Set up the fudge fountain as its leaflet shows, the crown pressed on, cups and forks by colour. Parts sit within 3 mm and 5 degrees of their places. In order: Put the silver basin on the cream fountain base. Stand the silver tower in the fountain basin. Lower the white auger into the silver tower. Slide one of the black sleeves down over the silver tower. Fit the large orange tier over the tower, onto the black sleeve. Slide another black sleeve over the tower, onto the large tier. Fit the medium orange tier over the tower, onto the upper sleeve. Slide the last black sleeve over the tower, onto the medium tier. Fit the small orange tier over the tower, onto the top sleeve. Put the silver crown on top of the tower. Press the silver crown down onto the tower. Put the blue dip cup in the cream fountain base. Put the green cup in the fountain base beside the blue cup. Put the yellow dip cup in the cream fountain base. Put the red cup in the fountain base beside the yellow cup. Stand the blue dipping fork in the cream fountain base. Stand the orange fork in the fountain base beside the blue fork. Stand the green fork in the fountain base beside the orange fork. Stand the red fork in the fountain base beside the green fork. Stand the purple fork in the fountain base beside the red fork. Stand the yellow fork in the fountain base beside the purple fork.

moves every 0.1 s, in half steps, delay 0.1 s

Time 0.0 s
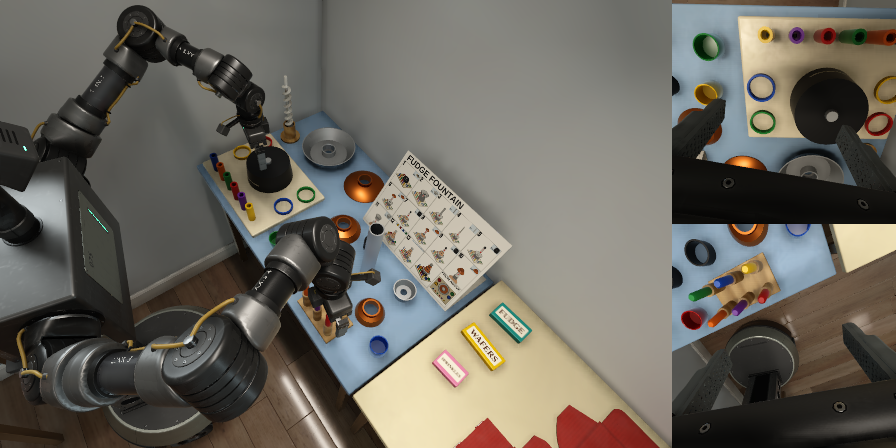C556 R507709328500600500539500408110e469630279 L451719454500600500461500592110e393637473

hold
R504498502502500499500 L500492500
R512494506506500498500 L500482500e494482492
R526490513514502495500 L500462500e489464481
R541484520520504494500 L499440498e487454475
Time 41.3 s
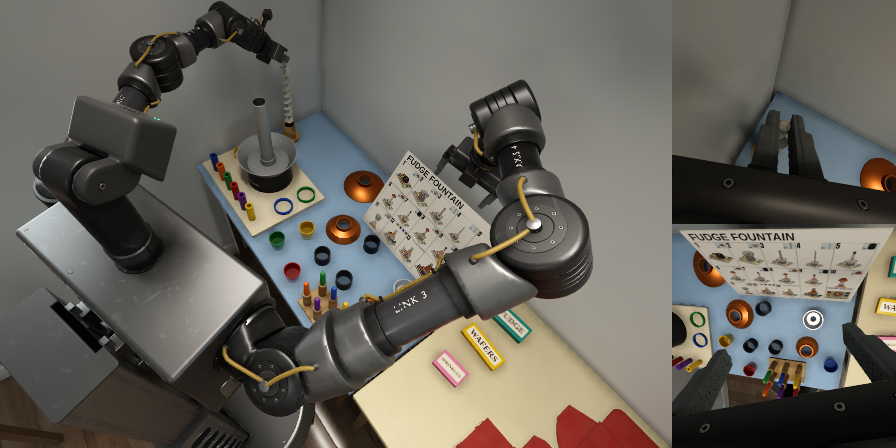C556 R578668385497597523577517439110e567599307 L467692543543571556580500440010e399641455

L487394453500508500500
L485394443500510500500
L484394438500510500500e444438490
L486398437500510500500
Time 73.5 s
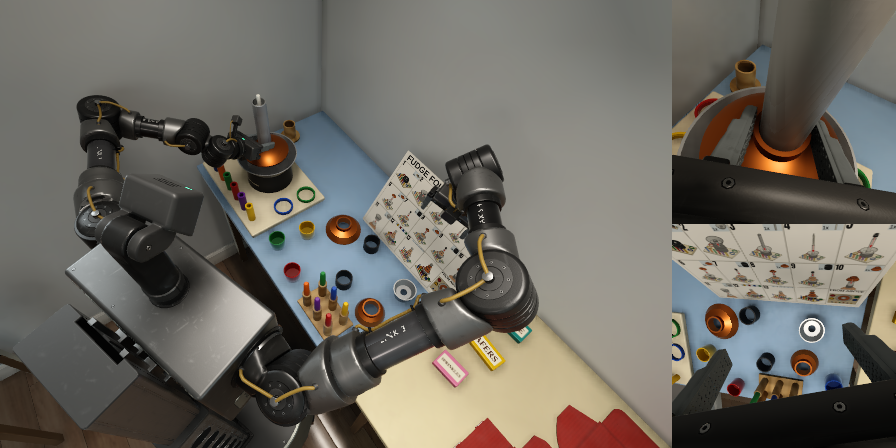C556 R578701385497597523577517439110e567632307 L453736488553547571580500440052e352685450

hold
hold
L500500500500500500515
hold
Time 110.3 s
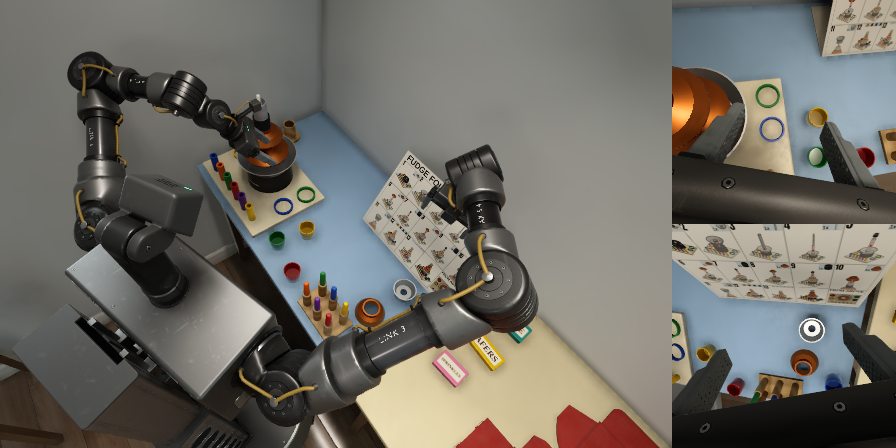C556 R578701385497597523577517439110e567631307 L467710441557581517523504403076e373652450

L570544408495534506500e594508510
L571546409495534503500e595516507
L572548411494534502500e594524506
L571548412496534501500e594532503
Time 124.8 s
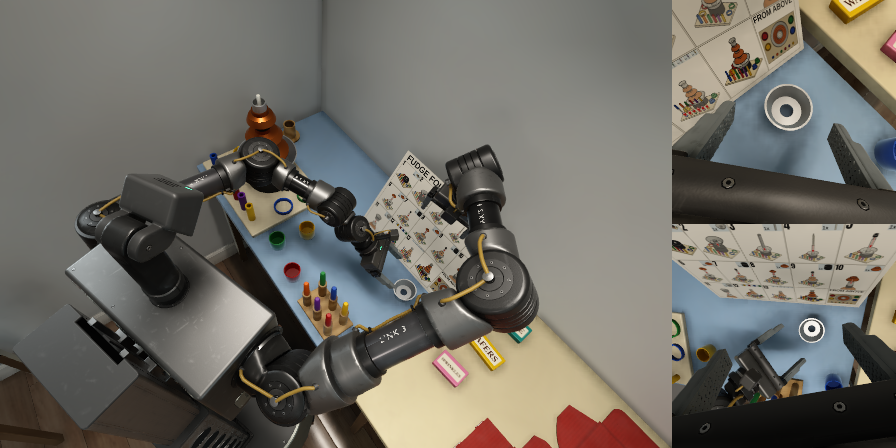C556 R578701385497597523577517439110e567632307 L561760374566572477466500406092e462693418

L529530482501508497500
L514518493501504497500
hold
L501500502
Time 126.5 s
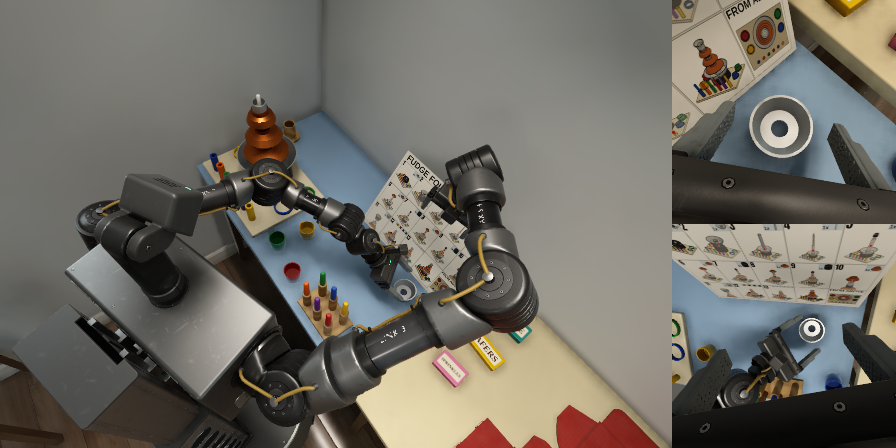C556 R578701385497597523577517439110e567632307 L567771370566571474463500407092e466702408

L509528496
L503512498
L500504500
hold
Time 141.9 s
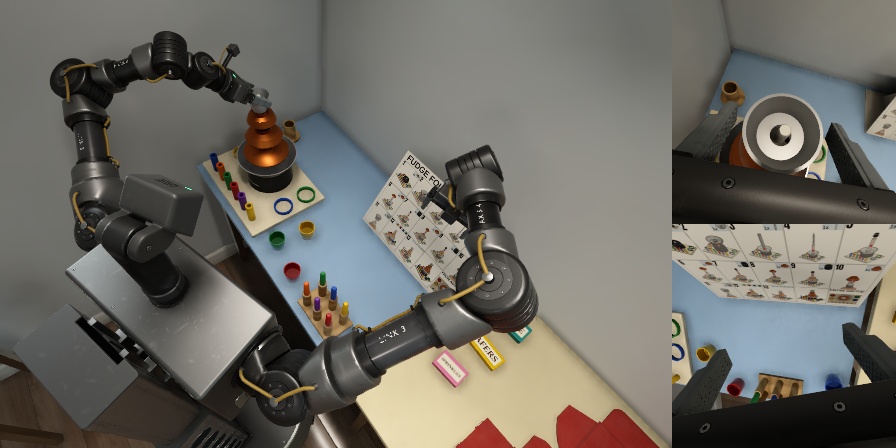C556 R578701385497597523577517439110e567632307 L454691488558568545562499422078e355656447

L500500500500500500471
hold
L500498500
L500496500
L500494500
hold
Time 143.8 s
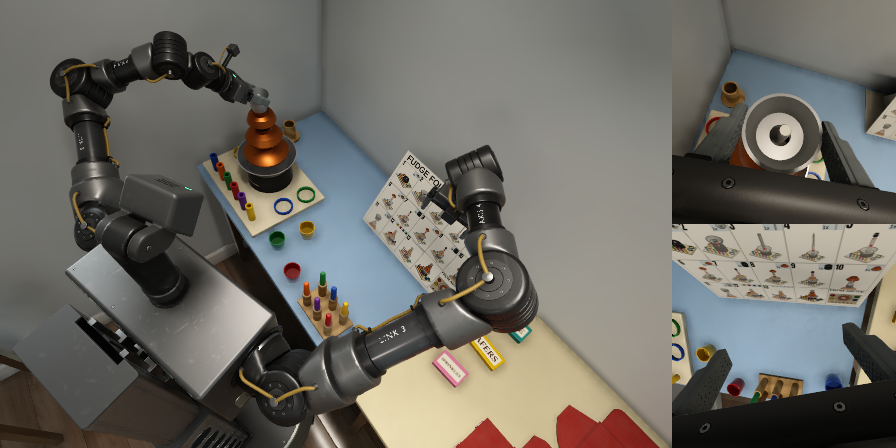C556 R578701385497597523577517439110e567632307 L454691488558567545562499422079e355656447

hold
R499496498500498500464 L499494498
R497490495500494500500 L495484496
R490494482502486499500 L490466492
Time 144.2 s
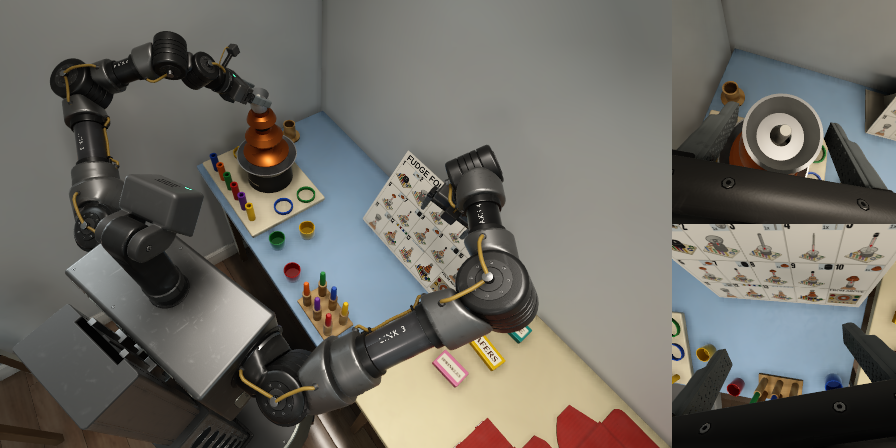C556 R578701384497597523578517439110e566631306 L454690488558568545562499422086e354656447

R482508464503478501500 L485444489
R475524449503472501500 L481432486
R473538443503466501500 L478430486498502501500e491464484
R470548443506462501500 L479446495497506502500
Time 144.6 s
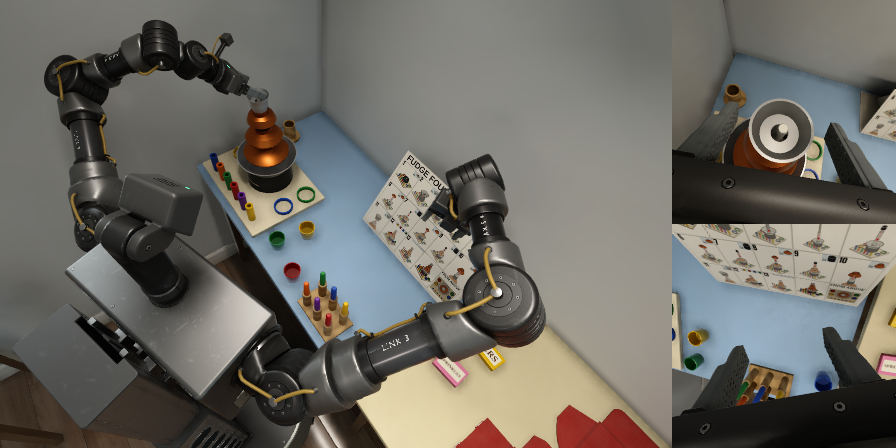C556 R574703377493597524586518453074e570634296 L450679486558567545562499421086e353651444

R470552446506462501500 L480472509493510505500
R470554446506462501500 L486488515492510503500
R471556447507462500500e517532444 L490488514496508501500
R471558447507460500500e520542448 L496488508497506499500
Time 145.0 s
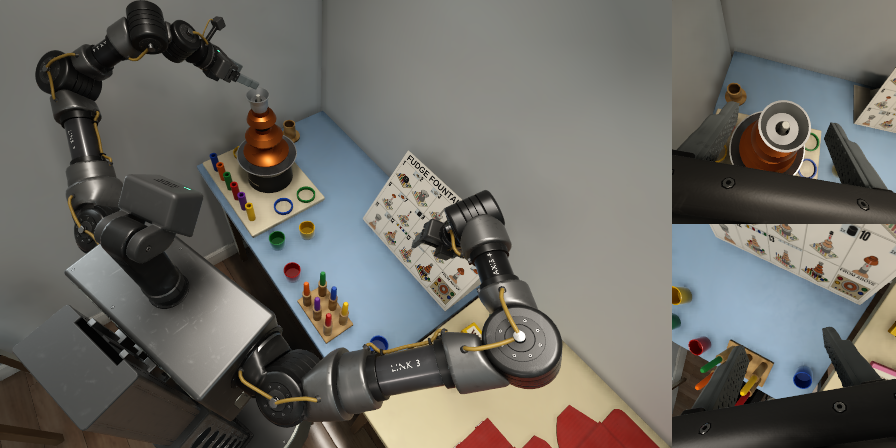C556 R568714366487596525596519478074e575641284 L447673487560570539557497418086e352649443

R471556447507462500500e522554448
R474556448509462499500
R475558449509462499500
R473560451510462500500
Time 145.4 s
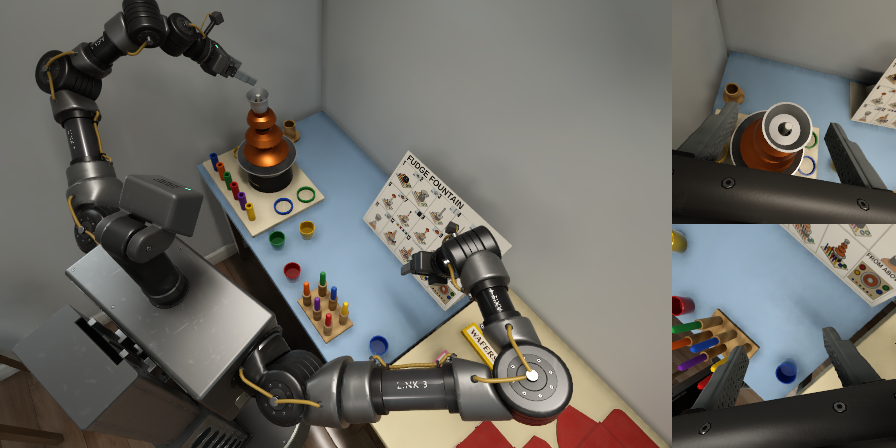C556 R562725355480594527598519506074e579651274 L446672487560571537555496417086e353648443

R470558450510464500500
R473558451512464499500e509560453
R473560451512464499500
R474562452512464499500
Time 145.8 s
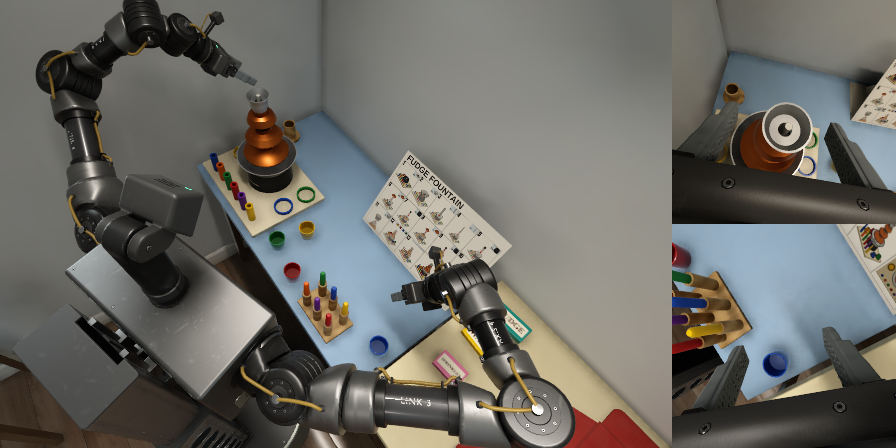C556 R557737346474592528593517532074e581663264 L446672488560571537555496417086e353648443

R473562453513464498500
R473562453513464498500
R473562453515464497500e494552453
R474562455515464497500
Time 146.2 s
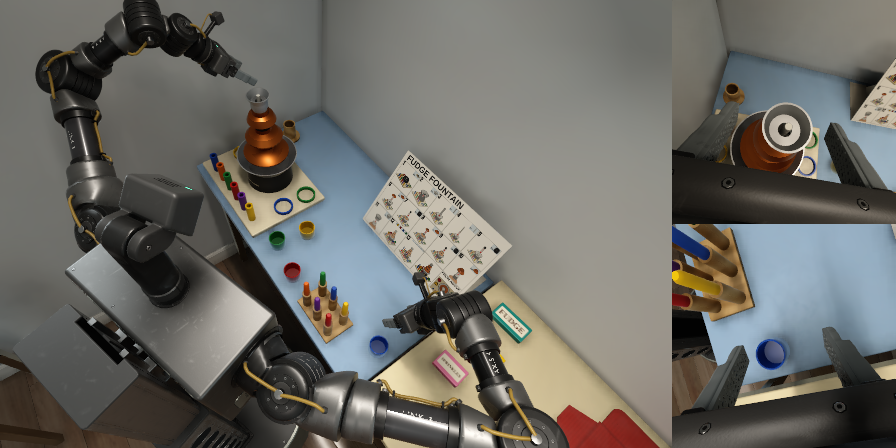C556 R551750336468590529582512556074e580672255 L446672488560571537555496417086e353648443

R476564458516464499500
R478560464513468498500
R481552472512474499500
R485540481509480499500e498526487
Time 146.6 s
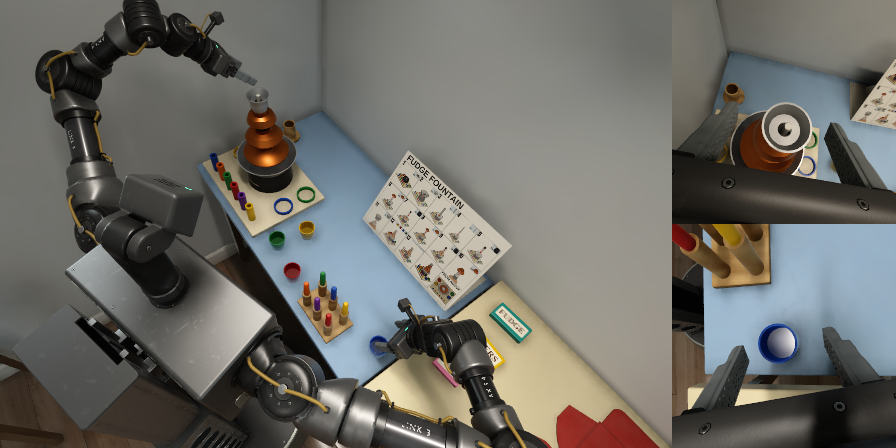C556 R546762328462588529567504575074e579680250 L446672487560571537555496417086e353648443

R490528490506486498500
R495516496504492499500
hold
R500502500
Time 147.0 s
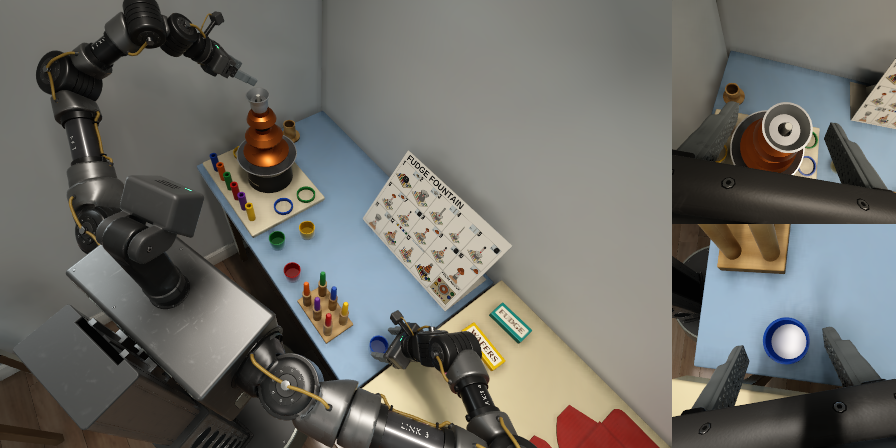C556 R545768326460587530560500580074e579682249 L446672487560571537555496417086e353649443

hold
hold
R497512502
R495528503
R492546506
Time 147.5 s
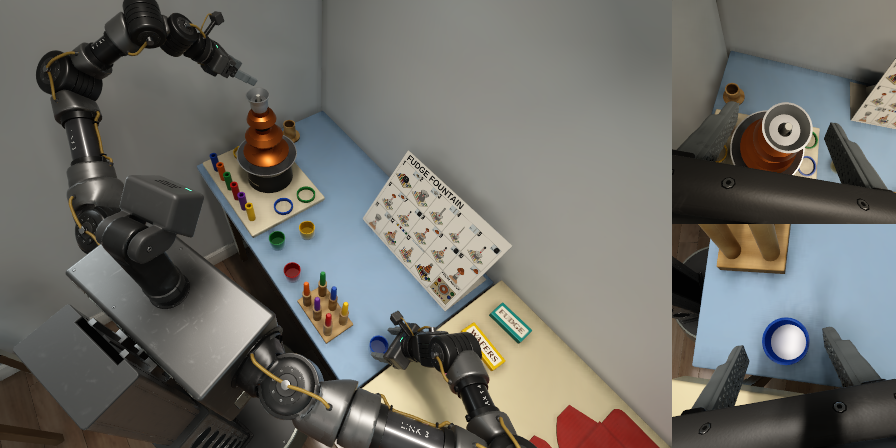C556 R544769327460586530560500580074e579683250 L446672487560571537555496417086e353649443

R491552508
R492544506
R495528503
R497514499
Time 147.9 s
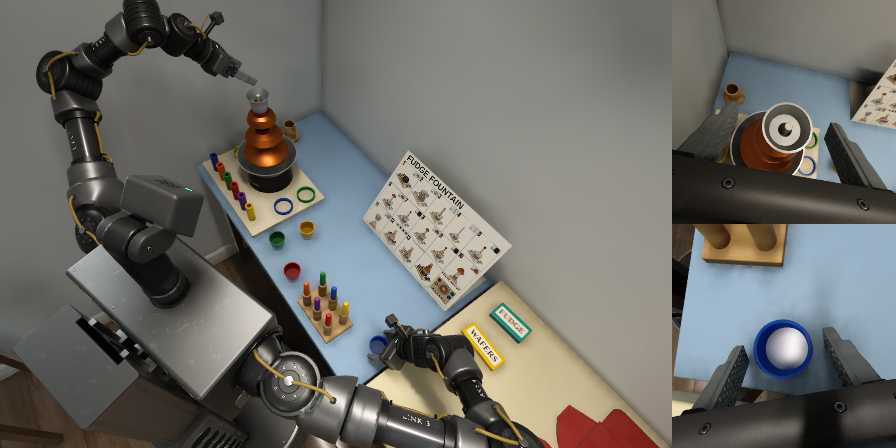C556 R543778328459586530560501580074e581686255 L446672488560571537555496417086e353649443

hold
hold
R500498500500500500473
hold
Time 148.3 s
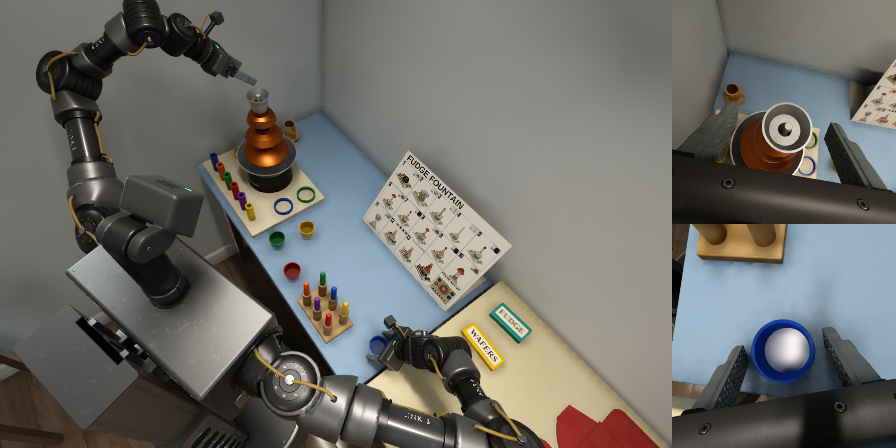C556 R543779328460587530560500580074e581686255 L446672488560571537555496417086e353649443

hold
R500500500
hold
hold
R500500500500500500492
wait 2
R500488500
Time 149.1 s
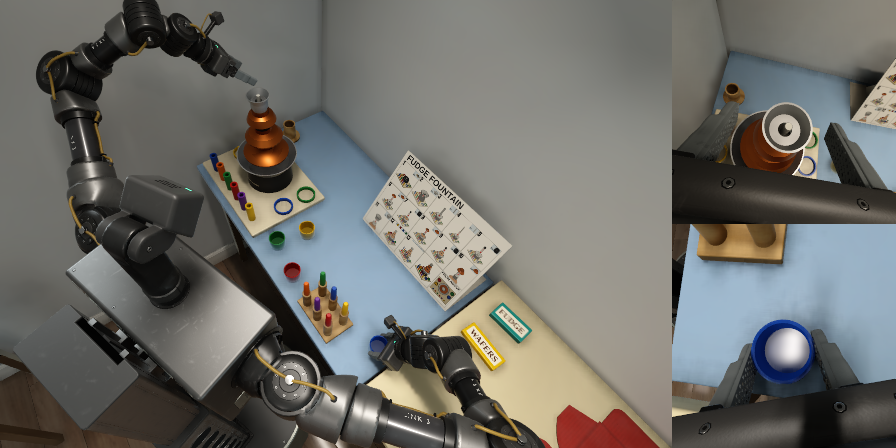C556 R543779328460586530560500580053e581686255 L446672488560571537555496417086e353649443

R498470501
R496440505
R491416511
R484400526
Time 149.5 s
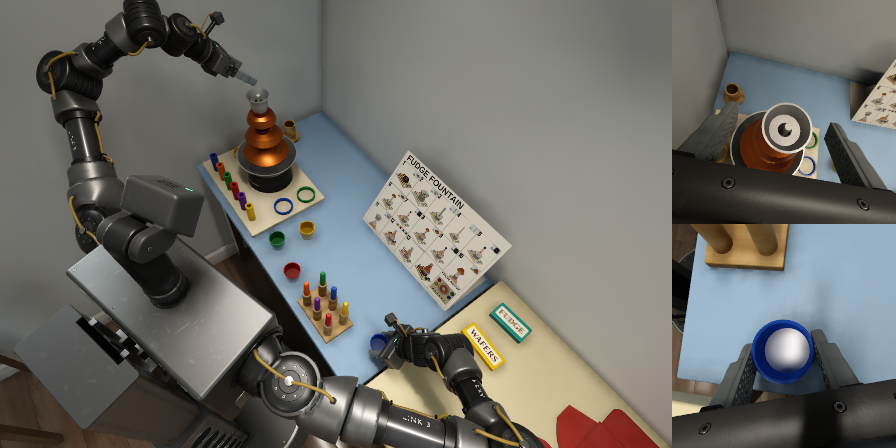C556 R542771329460587530560500580053e580683252 L446672488560571537555496417086e353649443

R476398539
R469404553500500500500
R461412563
R454424571
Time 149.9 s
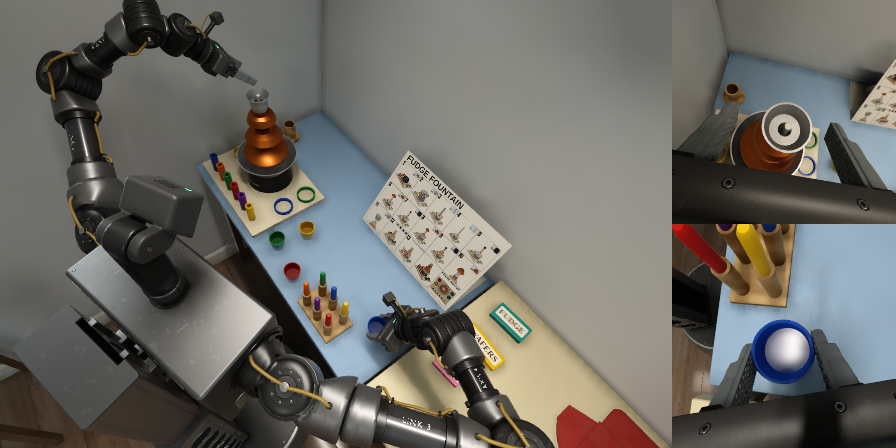C556 R537752337460587530560500580053e582675260 L446672487560571537555496417086e353649443

R450430579e511444597
R446438584
R444446588
R442456591
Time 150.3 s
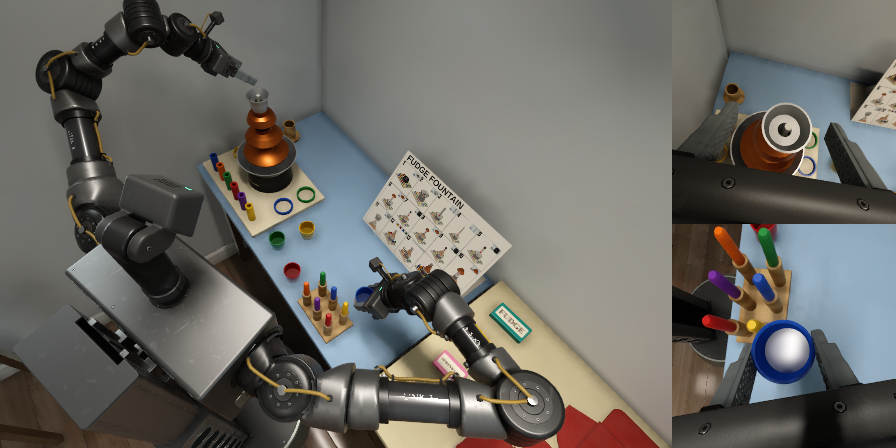C556 R527738353460587530560500580053e583665281 L446672488560571537555496417086e353648443

R441460594
R441466594e474460618
R440472595
R440478595
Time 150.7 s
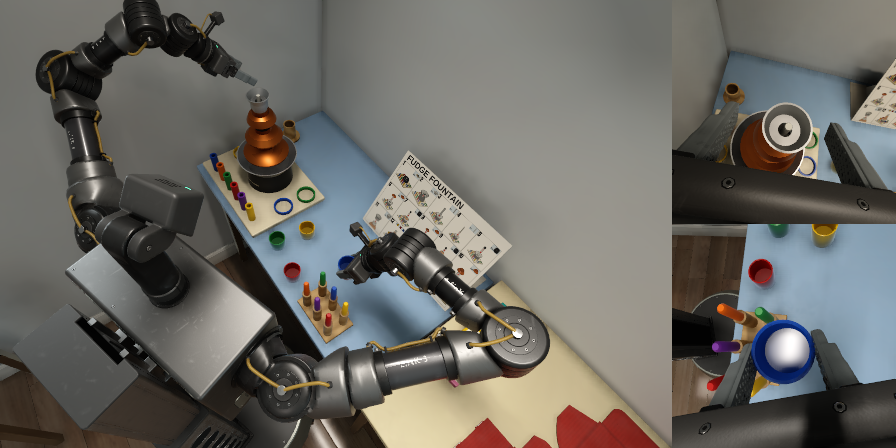C556 R515730372460587530560500580053e579657305 L446672488560571537555496417086e353648443

R439482598
R441488597
R439494598e445488604
R438500596
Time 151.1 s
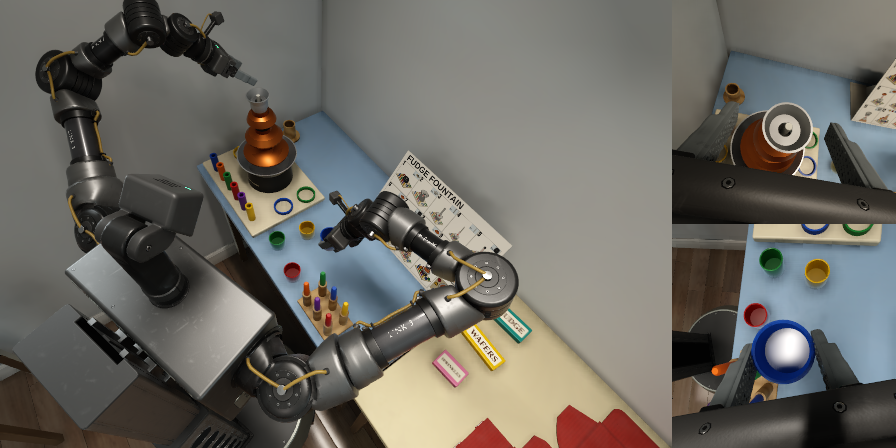C556 R503727392460587530560500580053e569654327 L446672488560571537555496417086e353648443

R439504598
R441512597
R442516596
R441524594e425516581
